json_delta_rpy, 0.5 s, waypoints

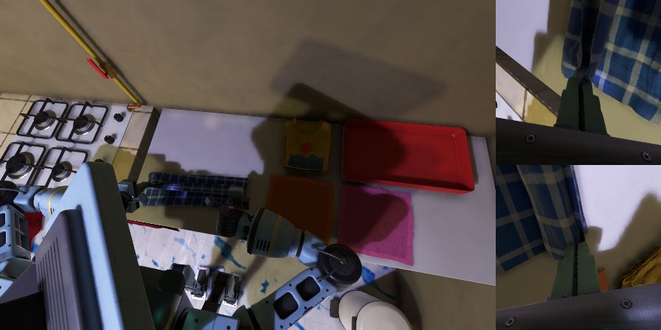R 472 -201 71, 63 4 -77, 77 4 63, 2. L 442 196 64, 63 3 -78, -78 -3 -63, 3. Base. Camera 280 -347 898, 33 16 -93, 16 -98 -11

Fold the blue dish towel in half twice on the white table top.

{"right": {"position": {"x": 10.4, "y": -0.1, "z": 6.9}, "rotation": {"roll": 0.1, "pitch": -2.9, "yaw": 0.0}, "grip": 0.03}, "left": {"position": {"x": 7.7, "y": 0.7, "z": 7.8}, "rotation": {"roll": 0.0, "pitch": -2.7, "yaw": 0.0}, "grip": 0.03}, "base": {"forward": 0.0, "left": -0.2, "turn_left": 0.0}}
